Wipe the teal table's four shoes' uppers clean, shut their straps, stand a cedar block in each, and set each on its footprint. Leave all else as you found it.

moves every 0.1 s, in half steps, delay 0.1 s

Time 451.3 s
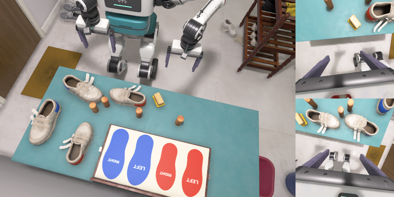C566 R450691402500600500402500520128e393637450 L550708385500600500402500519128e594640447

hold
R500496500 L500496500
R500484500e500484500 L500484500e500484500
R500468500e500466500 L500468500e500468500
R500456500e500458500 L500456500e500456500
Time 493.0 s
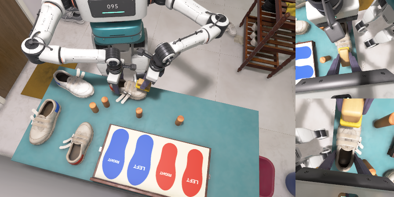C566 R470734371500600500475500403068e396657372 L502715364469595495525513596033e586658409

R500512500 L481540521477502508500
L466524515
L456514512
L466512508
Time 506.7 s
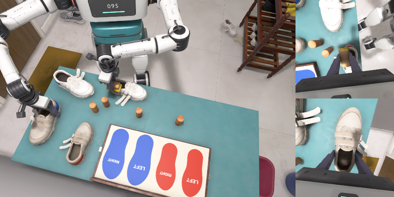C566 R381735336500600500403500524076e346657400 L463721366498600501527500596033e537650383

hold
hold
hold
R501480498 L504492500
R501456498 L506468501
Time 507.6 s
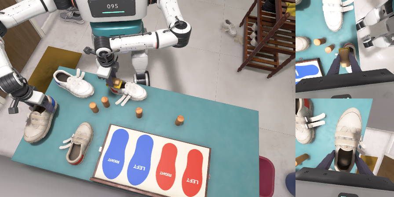C566 R382720336500600500403500524076e345653401 L465708366499600500527500596033e538643384

R586424527499466502500e522468478 L591430468508512514500e588490527
R601436532499462502500e530472471 L596436467507514516500e585496529
R613456536500460500500e538478464 L602450465507516516500e581506532
R619476537501456498500e546484459 L608462462507516516500e573508534
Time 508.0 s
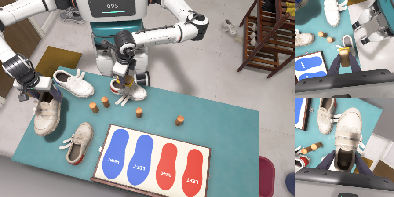C566 R399703341499600499400499502076e350646397 L482692360489599506536499593033e556640389

R624490537501454498500e552488456 L608472462506516517500
R624496537500454500500e564490451 L600476464506514517500
R623500539500454500500e570490452 L575484473505510512500
R623500539499456497500e576492455 L546490482502506505500
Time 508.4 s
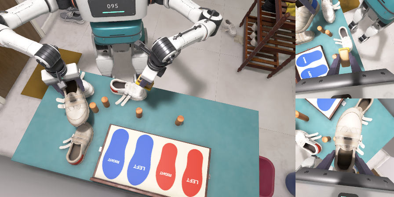C566 R425700349499600500405499468076e362643387 L505685352477596513547499588033e569642396

R623500539499456497500e583494457 L520496493499504502500
R623500539499454497500e592490462
R624502537501454498500
R622502536498456499500
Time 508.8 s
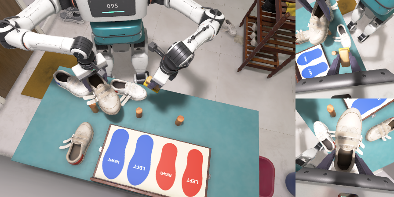C566 R452701358499600500422500438076e380641378 L512684349474596514549500587033e571643397

R617502536498456499500
R607504535499460497500 L500500500
R572514522499474497500
R535524511499488497500
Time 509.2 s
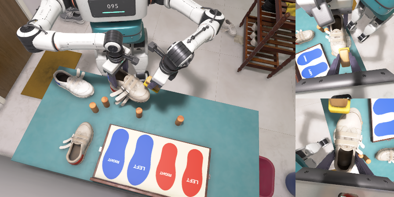C566 R477701366499600500446500416076e404641373 L512684349474596514549500587033e571643397

R510518503
hold
hold
hold
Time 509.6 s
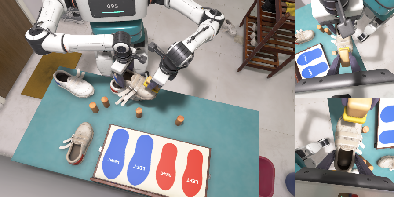C566 R482705367500600500451500413076e407642373 L512684349474596514549500587033e571643397

B499500502
B498500510
B495500522
R502498501 L502498501 B492500533
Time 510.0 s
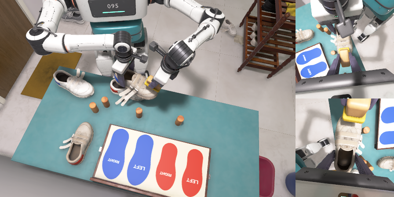C566 R484705368500600500452500412076e408642372 L514684351474596514548500588033e572643399

R503498502 L503498502 B489500543
R502498501498498499500 B487499553
B485499561
R502498501 L501500503 B484499567
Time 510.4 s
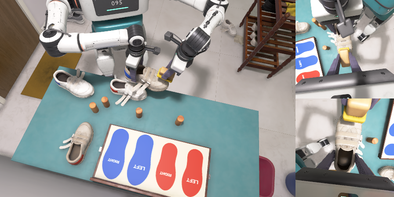C566 R497705376500600500466500406076e420642370 L529684364472596510535500594033e579643417

B483499572
B482499576
B481498578
B481498578
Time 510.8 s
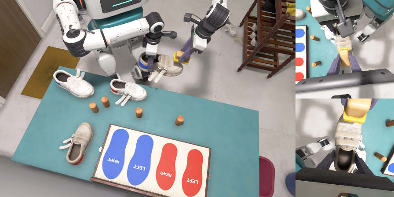C566 R515705393500600500487500401076e441642370 L549684388471596503513501599033e586643450

B481499577
B482499573
B484499568
B486499561
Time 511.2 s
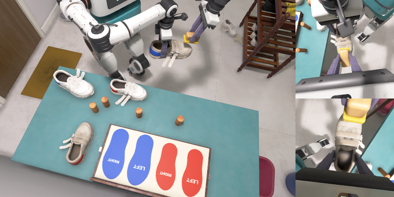C566 R529705415500600500510500401076e462642375 L563684417471596496490501600033e585643487

B487499553
L501500498502500501500 B489500544
R498498499 L498498499 B492500534
B495500523
